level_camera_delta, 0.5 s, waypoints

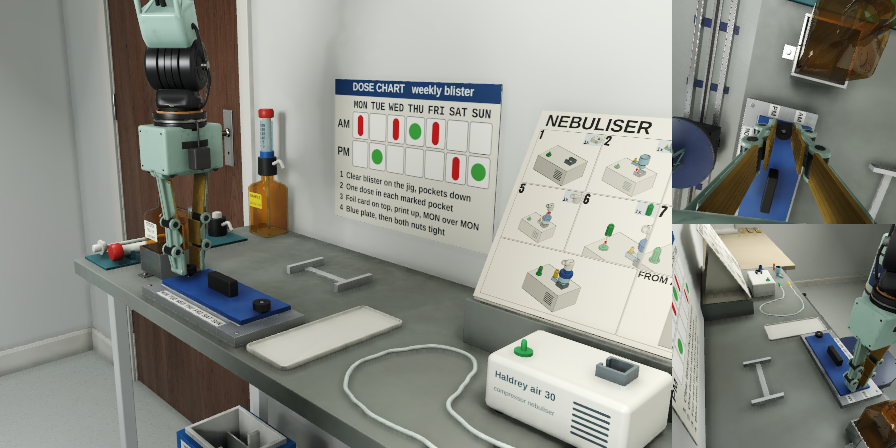R -266 346 1115, 0 100 1, 68 0 74, 26. Camera 408, 0 24 97, 100 0 0

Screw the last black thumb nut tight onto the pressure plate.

R500500501500595501496
